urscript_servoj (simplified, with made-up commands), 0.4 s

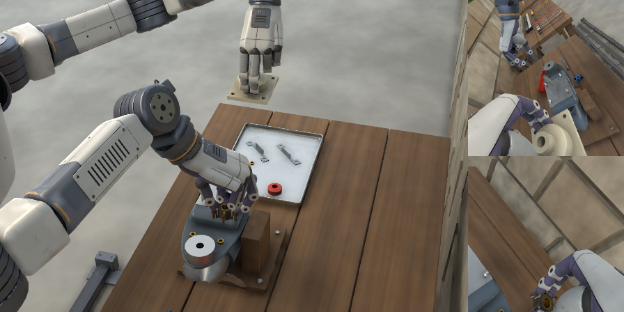R joints 109 28 -91 100 -104 76 -119, 574 -27 283, 0 0 -100, 97 24 0, 15, tips 15 29 124, 23 56 126, 7 62 125, -10 42 57, -22 41 51. L joints 92 50 -61 73 116 -101 -55, 560 289 323, 0 0 -100, -4 100 0, 51, tips 16 -13 124, 24 -78 125, 6 -79 125, -10 -43 56, -22 -42 51. Torso joints 604. Base. Camera 767 -799 1012, -18 76 -62, 98 20 -3
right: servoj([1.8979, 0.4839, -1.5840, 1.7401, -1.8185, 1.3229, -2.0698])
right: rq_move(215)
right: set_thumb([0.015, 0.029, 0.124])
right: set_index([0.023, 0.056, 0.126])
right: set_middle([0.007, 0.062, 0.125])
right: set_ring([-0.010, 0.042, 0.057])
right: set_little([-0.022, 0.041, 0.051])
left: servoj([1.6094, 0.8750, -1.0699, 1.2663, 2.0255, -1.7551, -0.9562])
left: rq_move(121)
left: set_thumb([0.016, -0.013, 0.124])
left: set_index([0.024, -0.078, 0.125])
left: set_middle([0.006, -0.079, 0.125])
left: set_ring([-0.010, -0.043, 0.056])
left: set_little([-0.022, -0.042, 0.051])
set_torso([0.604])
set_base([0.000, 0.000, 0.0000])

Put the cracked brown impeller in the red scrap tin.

right: servoj([1.8543, 0.7242, -1.6124, 1.7682, -1.7781, 1.1947, -2.3441])
right: rq_move(254)
right: set_thumb([0.016, 0.037, 0.122])
right: set_index([0.023, 0.051, 0.123])
right: set_middle([0.006, 0.058, 0.123])
right: set_ring([-0.011, 0.042, 0.057])
right: set_little([-0.021, 0.041, 0.051])
left: servoj([1.6269, 0.8767, -1.0935, 1.2617, 2.0379, -1.7505, -0.9598])
left: rq_move(161)
left: set_thumb([0.015, -0.025, 0.123])
left: set_index([0.024, -0.073, 0.125])
left: set_middle([0.006, -0.072, 0.124])
left: set_ring([-0.010, -0.042, 0.056])
left: set_little([-0.021, -0.042, 0.051])
set_torso([0.602])
set_base([0.000, 0.000, 0.0002])
